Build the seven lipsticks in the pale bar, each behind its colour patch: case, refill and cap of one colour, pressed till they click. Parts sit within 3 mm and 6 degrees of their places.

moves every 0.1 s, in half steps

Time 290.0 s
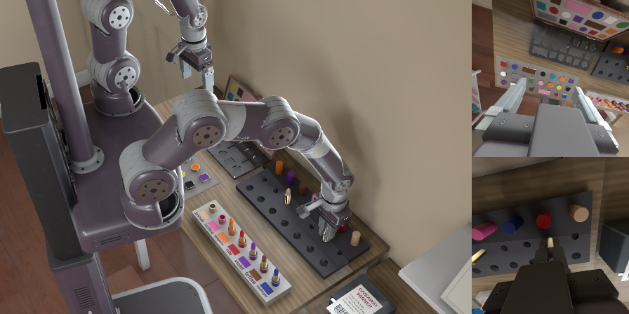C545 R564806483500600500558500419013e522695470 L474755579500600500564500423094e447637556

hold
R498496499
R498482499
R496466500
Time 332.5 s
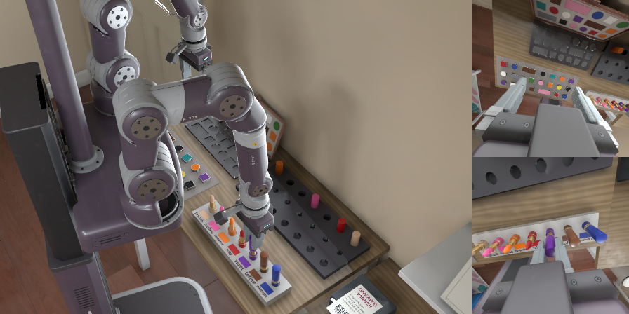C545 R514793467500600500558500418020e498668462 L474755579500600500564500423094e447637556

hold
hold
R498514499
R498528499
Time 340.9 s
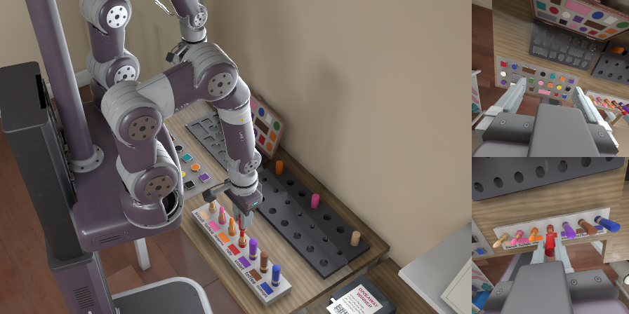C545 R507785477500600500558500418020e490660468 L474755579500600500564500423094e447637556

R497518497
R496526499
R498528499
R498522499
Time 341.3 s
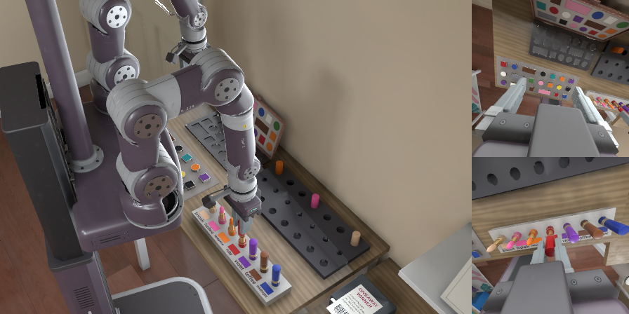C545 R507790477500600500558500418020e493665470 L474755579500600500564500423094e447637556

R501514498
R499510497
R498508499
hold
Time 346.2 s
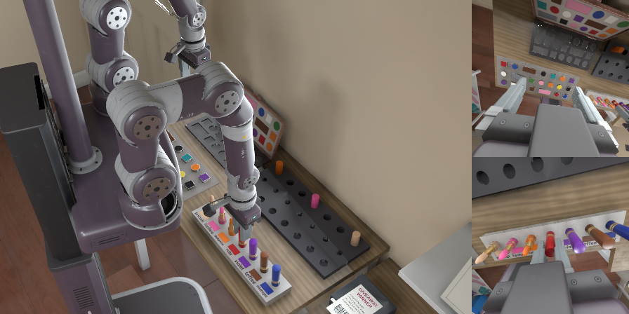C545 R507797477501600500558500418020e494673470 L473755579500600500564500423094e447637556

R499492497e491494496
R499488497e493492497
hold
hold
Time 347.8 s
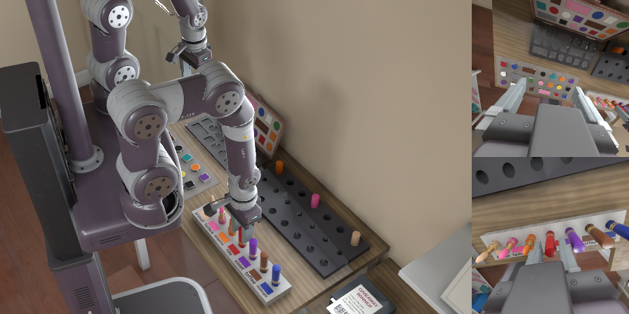C545 R507797477500600500557500418034e494672470 L474755579500600500564500423094e447637557

R498494499
R498474499
R501452503
R508442524e483454504 Le498500499
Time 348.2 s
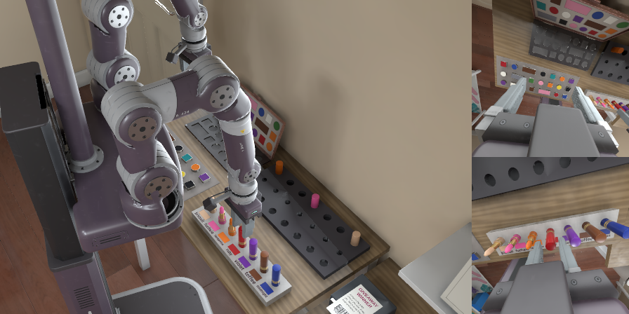C545 R507791478500600500557500418034e491668468 L474755579500600500564500423094e447637557

R519448550e492462521 Le496500499
R530472576
R537496592
R539510599
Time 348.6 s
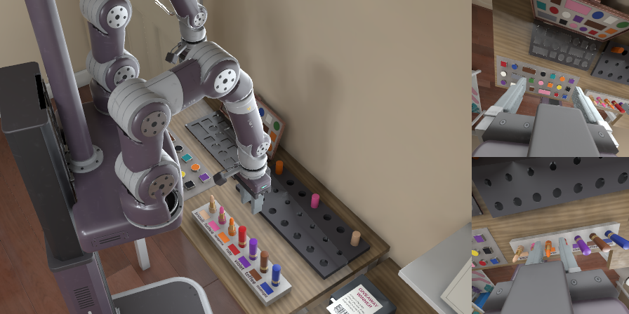C545 R514786494500600499557500418034e491665475 L474755579500600500564500423094e447637556

R538516601
R538518601
R538520601
R539522599
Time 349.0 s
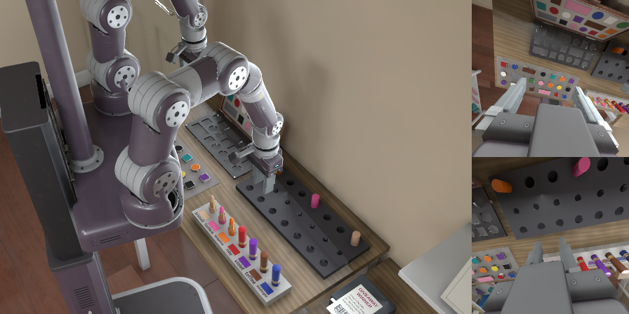C545 R522790515499600499558500418034e496673488 L474755579500600500564500423094e447637556

R539524599
R539524599
R537524598
R531522585
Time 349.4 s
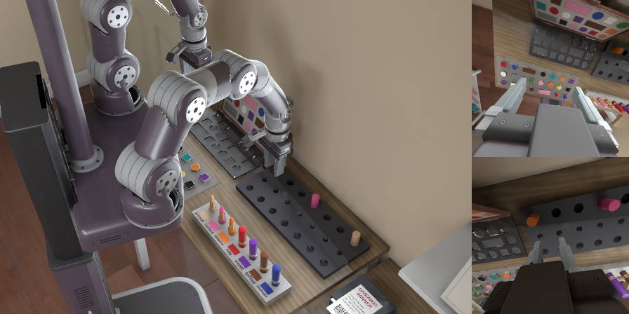C545 R530795536499600499557500418034e500685499 L474755579500600500564500423094e447637556

R528518571
R521514551
R512514535
R506508517
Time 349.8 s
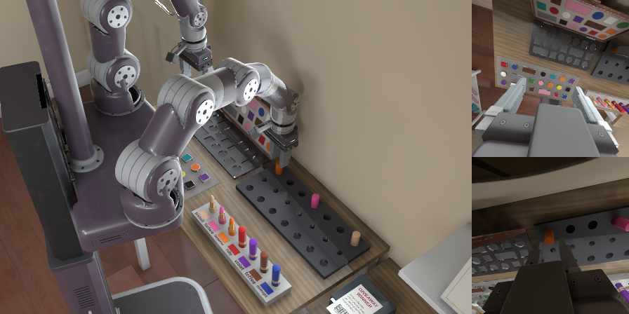C545 R534798546499600500557500418034e502695505 L474755579500600500564500423094e447637556

hold
hold
hold
R499516497
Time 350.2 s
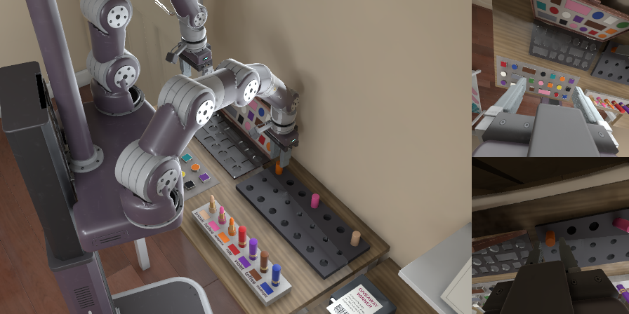C545 R535799546500600500557500418034e502696505 L474755579500600500564500423094e447637556

R499532497
R499538497
R501532498
R499518497
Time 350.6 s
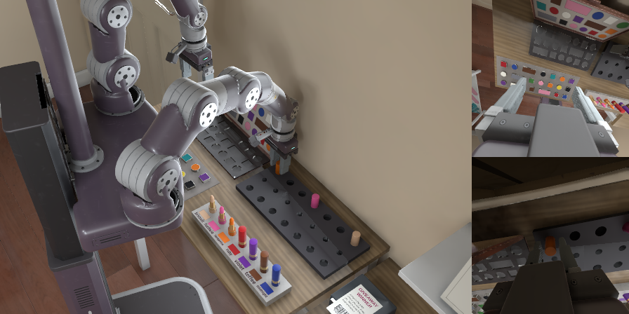C545 R535806546500600500557500418034e503702506 L474755579500600500564500423094e447637556

R499504497
hold
hold
R498498499500500500466
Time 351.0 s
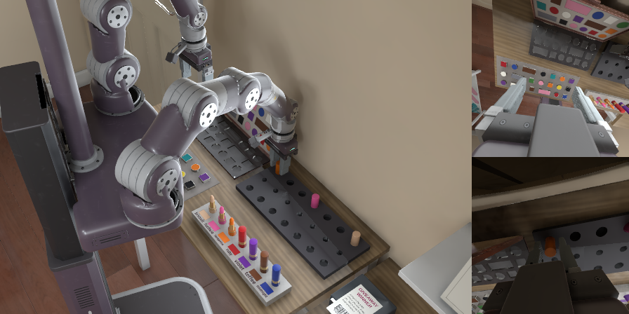C545 R535806546500600500557500418034e503702506 L474755579500600500564500423094e447637556

hold
hold
hold
R499496497
R499482497
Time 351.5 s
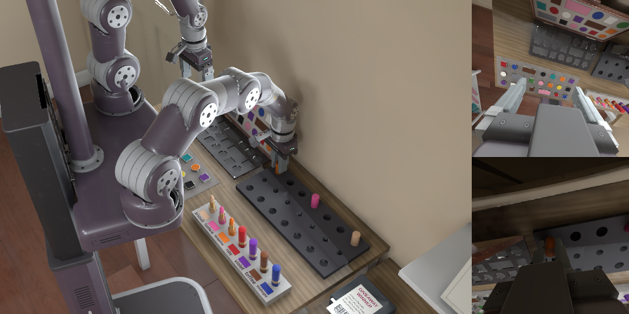C545 R534806546500600500557500418020e503702506 L474755579500600500564500423094e447637556

R498466495
R491454484
R481448467
R469450443
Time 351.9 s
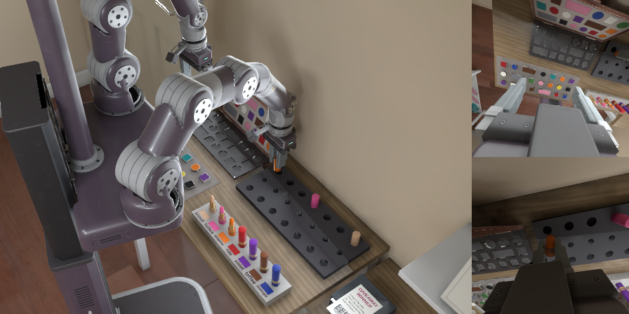C545 R532797542500600501558500418020e501693504 L474755579500600500564500423094e447637556

R457458423
R450468412
R447472409
R447474409
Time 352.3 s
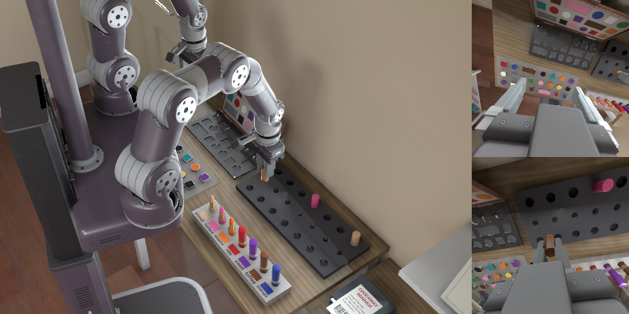C545 R522790524500600501557501418020e496678495 L474755579500600500564500423094e447637556

R447476409
R447478409
R446480408
R446480408e467464446
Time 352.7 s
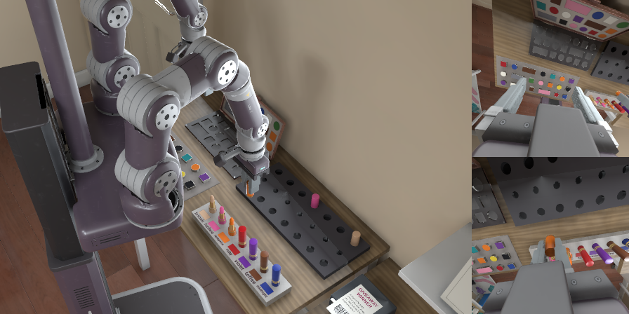C545 R511786506500600501557501418020e490668484 L474755579500600500564500423094e447637556

R449482410
R454486420
R460492431
R470498450e499484487 Le498500499
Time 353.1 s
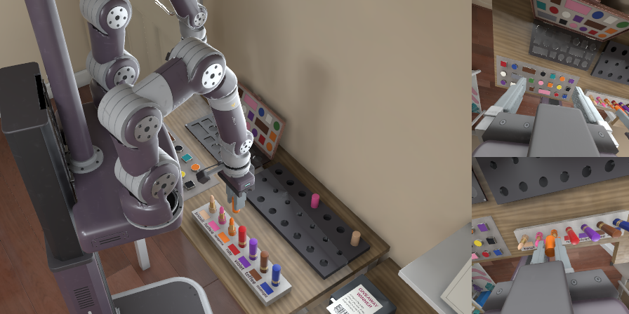C545 R502784490500600501557501418020e485662474 L474755579500600500564500423094e447637556

R479504466
R490504481
hold
hold
hold
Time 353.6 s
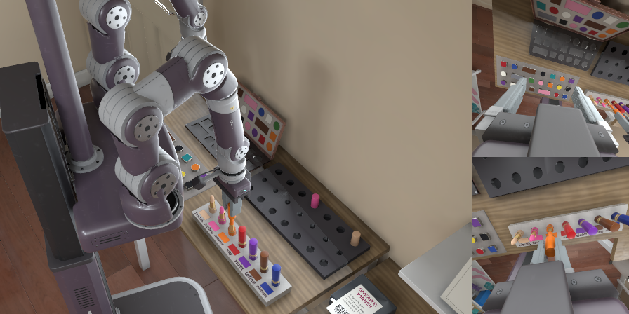C545 R500784487500600500557500418020e485661474 L474755579500600500564500423094e447637556

R498508499
R498518499
R498526499
R498528499
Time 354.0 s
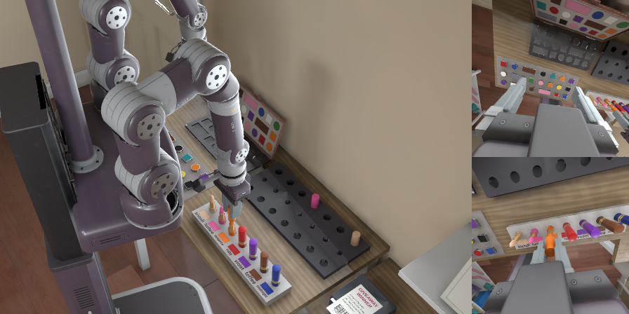C545 R500788487500600500557500418020e487663476 L474755579500600500564500423094e447637556

R498524499
R499514497
R499510497
R498508499
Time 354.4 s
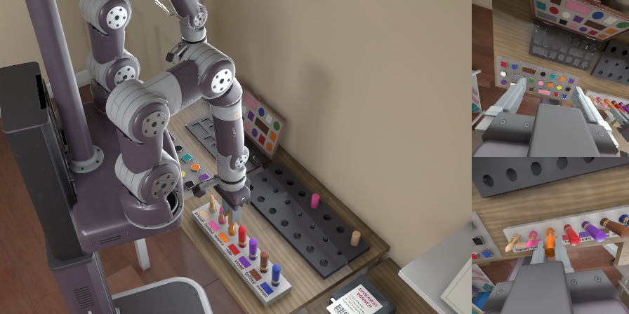C545 R500792487500600500558500418020e489667477 L474755579500600500564500423094e447637556

R498504499
hold
hold
R501514498
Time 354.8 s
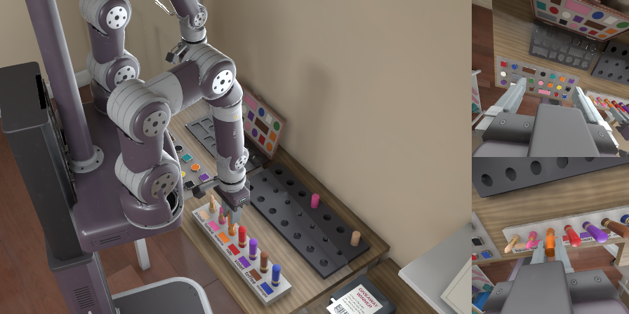C545 R500793487500600500558500418020e489667477 L474755579500600500564500423094e447637556

R501528498e506528507 Le501500498
R498536499e503536503 Le500498500
R498532499e498534499 Le504500501
R497524497e499524502
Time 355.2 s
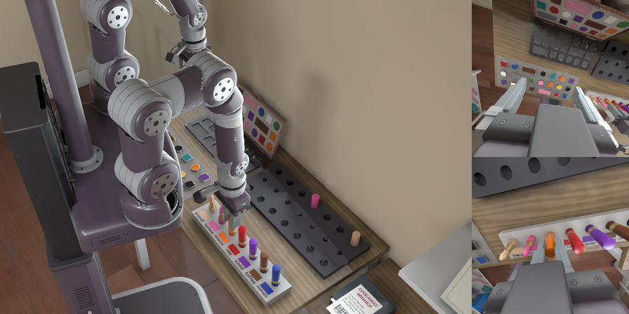C545 R500798488500600500557500418020e490672478 L473755579500600500564500423094e447637556

R497518497e501518503
R497504497e491506495
R499490497e487494489
R497488497
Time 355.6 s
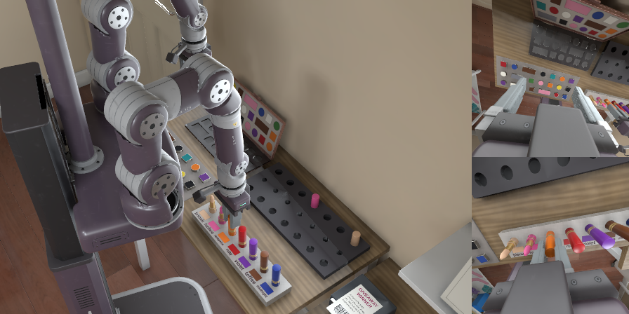C545 R500796487500600500557500418020e488672476 L474755579500600500564500423094e447637556

hold
hold
R498496499
R498498499
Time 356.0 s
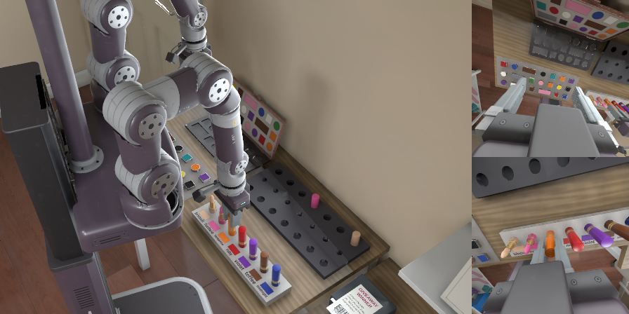C545 R500796487500600500557500418020e488671476 L474755579500600500564500423094e447637556

R499504497
R499508497
R497506497
R496502499
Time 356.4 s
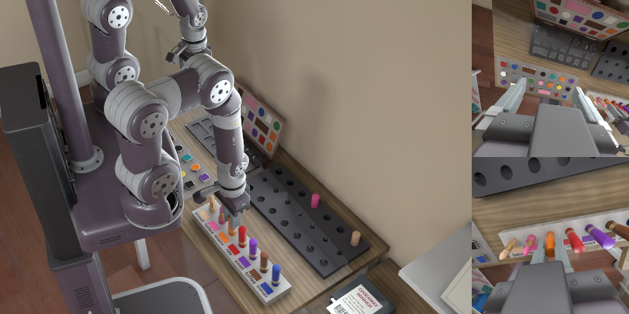C545 R500797487500600500557500418020e488672476 L474755579500600500564500423094e447637556

hold
hold
R499498497500500500514
hold
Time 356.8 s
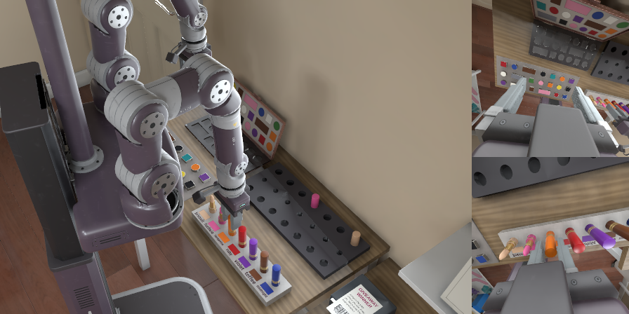C545 R500797487500600500558500418034e488672476 L474755579500600500564500423094e447637556

hold
hold
R504498501
R522494511
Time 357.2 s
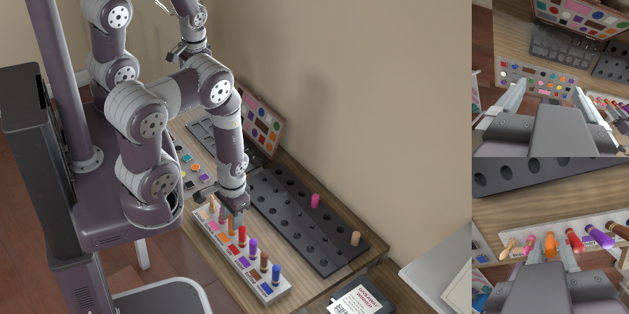C545 R501797488500600500557500418034e488672476 L474755579500600500564500423094e447637556

R544488519
R568490531
R584496537
R595500543
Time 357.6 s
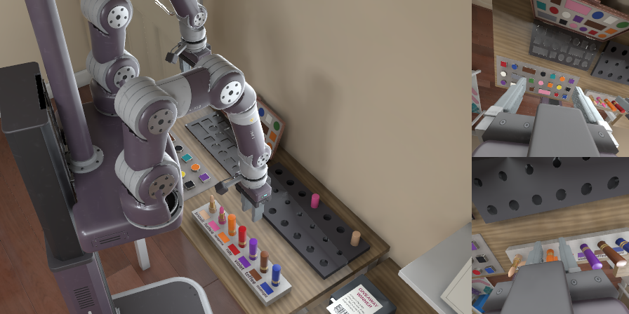C545 R516796494500600500557500418034e494674478 L474755579500600500564500423094e447637556

R598500545
R602500546
R600502545501498498500
R600504545
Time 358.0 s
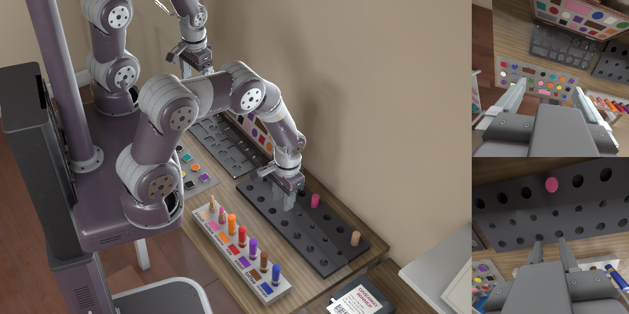C545 R537796504499600500558500419034e504681482 L474755579500600500564500423094e447637556

R599504543
R588504539
R573504533
R553506525
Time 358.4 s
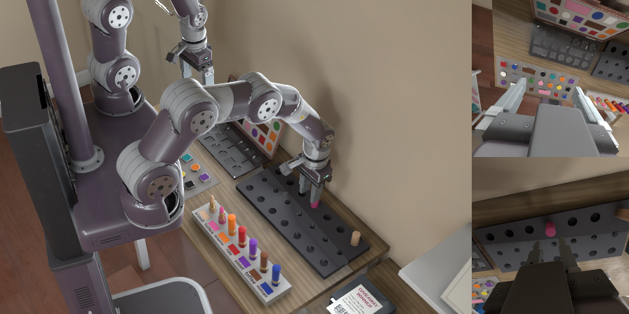C545 R555797512499600500558500419034e513690485 L474755579500600500564500423094e447637556

R535508516
R517506507
hold
hold
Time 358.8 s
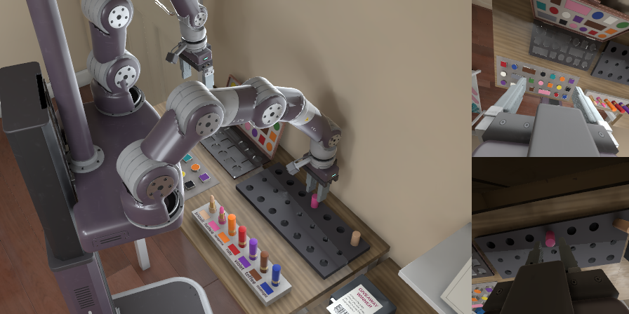C545 R558799513500600500558500419034e515694486 L474755579500600500564500423094e447637556

R498498499
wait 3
R498498499
hold
hold
R500498500
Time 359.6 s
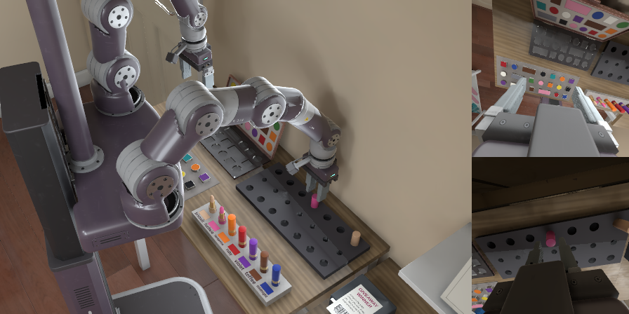C545 R558799514500600500558500419034e515694486 L474755579500600500564500423094e447637556

hold
R498506499
R497524497
R499534497
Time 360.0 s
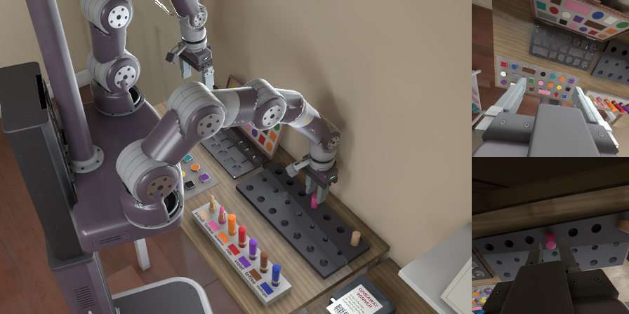C545 R558802514500600500558500419034e516696487 L474755579500600500564500423094e447637556

R499536497
R499526497
hold
R498500499
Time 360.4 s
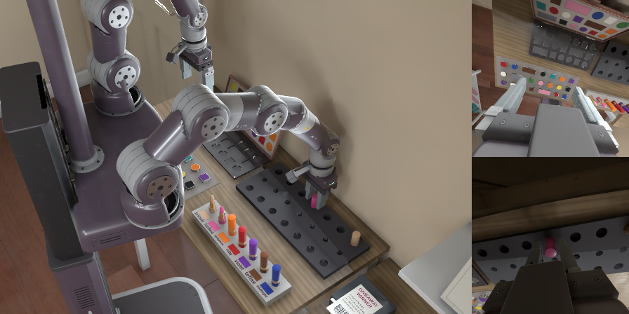C545 R559806514500600500558500419034e517701487 L474755579500600500564500423094e447637556

hold
hold
R499498497500500500466
hold
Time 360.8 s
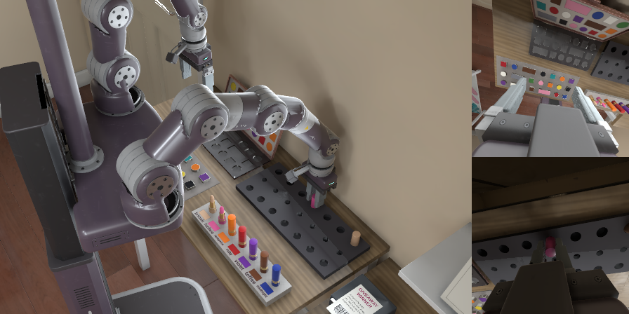C545 R559806514500600500558500419020e517701487 L474755579500600500564500423094e447637556

hold
hold
R498488499
R500474500
R484464496500498500500
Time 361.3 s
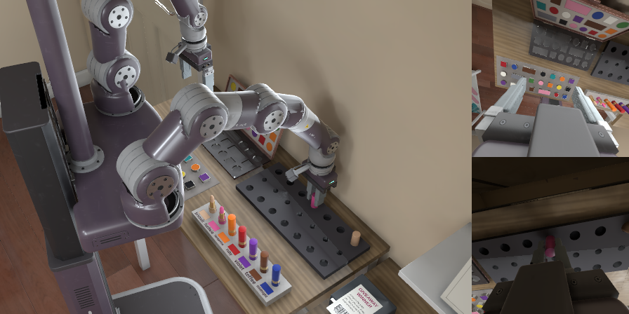C545 R559804514500600500558500419020e516699487 L474755579500600500564500423094e447637556

R458464488500494500500
R430466481500488500500
R411466476499480502500
R403468473499472502500e446444485
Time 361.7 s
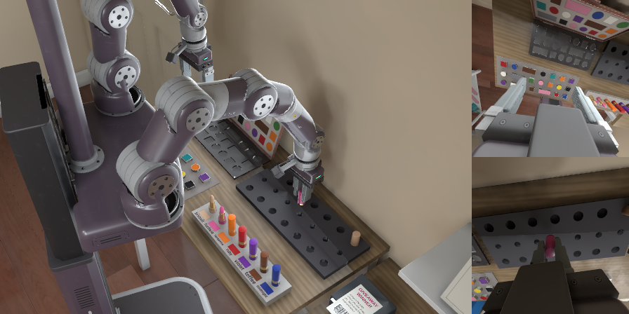C545 R546797511501600500565500424020e509686485 L474755579500600500564500423094e447637556

R405470474499466502500
R411472476499462502500
R416474478499462502500
R418474479499462502500
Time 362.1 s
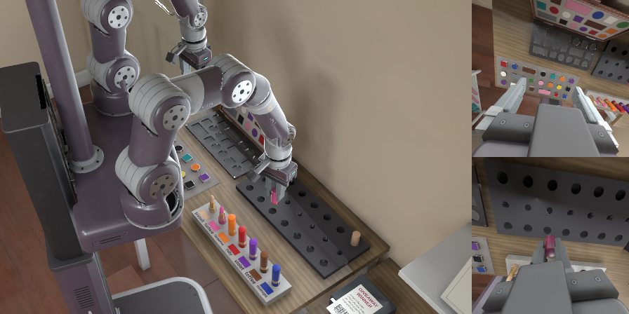C545 R527791506501600500582499443020e498676482 L474755579500600500564500423094e447637556

R417474476499462502500
R411474474499464502500
R405474474499464502500
R404476476499470502500
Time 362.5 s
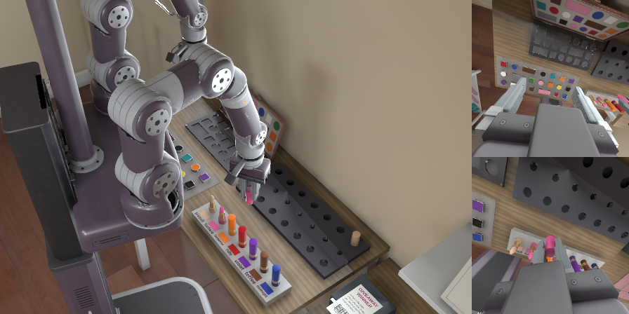C545 R509786502501600500594499467020e487667479 L474755579500600500564500423094e447637556

R414480477499478502500e461466496 Le498500499
R433490480499486502500e478472507 Le496500499
R452498486e488484508
R471502491
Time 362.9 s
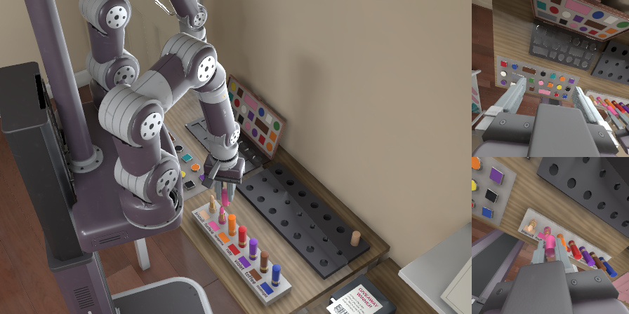C545 R495784498501600500597499477020e480662479 L474755579500600500564500423094e447637556

R486502497
R494500498
hold
hold
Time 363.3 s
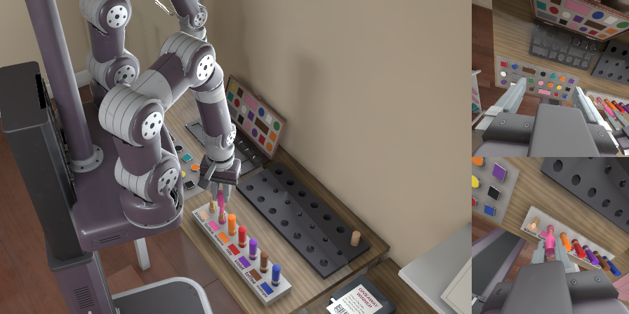C545 R493784497500600500597500477020e479661479 L474755579500600500564500423094e447637556

R499508497
R498518495
R500526496
R499528497
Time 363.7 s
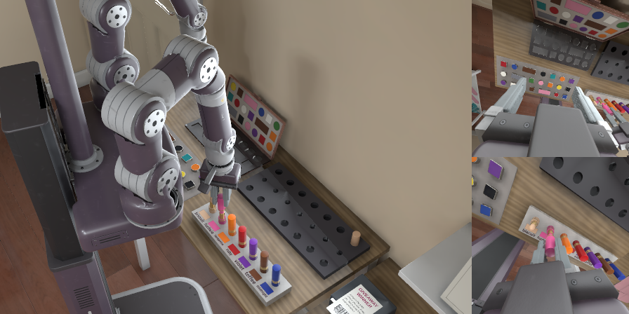C545 R493789497500600500597500477020e481664481 L474755579500600500564500423094e447637556

R500522500
R498514499
R499510497
R499508497
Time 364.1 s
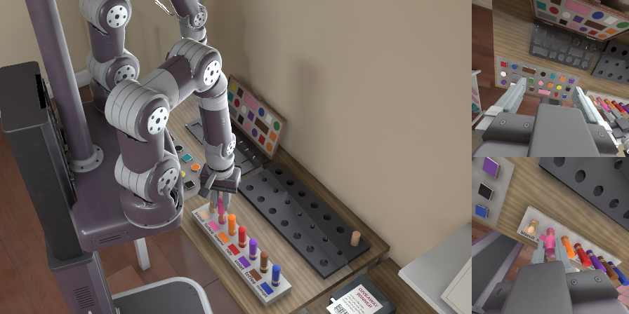C545 R493792497500600500597500477020e482667483 L474755579500600500564500423094e447637556

hold
hold
R500500500
hold
R499502497
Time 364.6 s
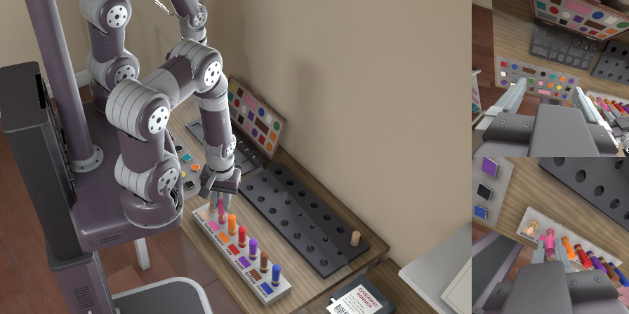C545 R493793497500600500597500477020e483668483 L474755579500600500564500423094e447637556

R499512497
R499526497
R498534499
R498534499
